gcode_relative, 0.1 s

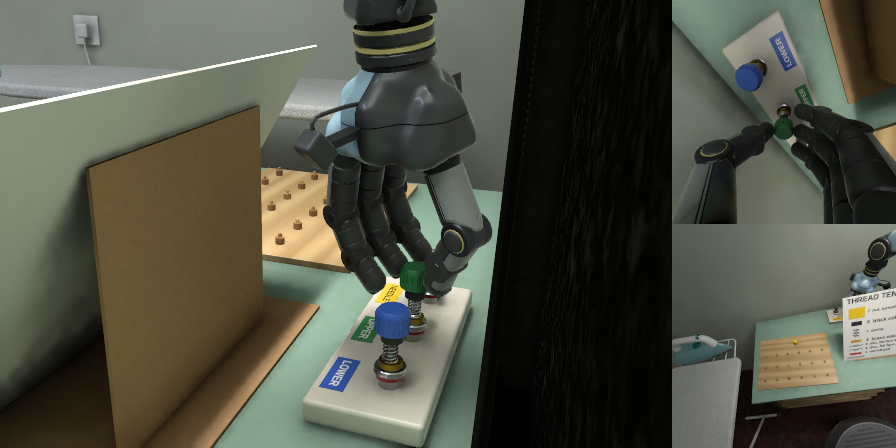R 794 -42 857, 12 16 -98, -80 59 0, 25, tips 0 -25 176, 30 21 178, 0 23 178, -30 22 178. Camera 843 -566 1077, -21 92 -34, 97 23 2

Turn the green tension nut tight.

G91 G1 X-0.3 Y0.6 Z-0.2 A0.0 B0.0 C-1.2 S8.8
M100 (thumb) 0.0 -3.2 0.1
M100 (index) 0.0 1.6 0.0
M100 (middle) 0.0 3.3 0.1
M100 (ring) 0.0 2.7 0.0
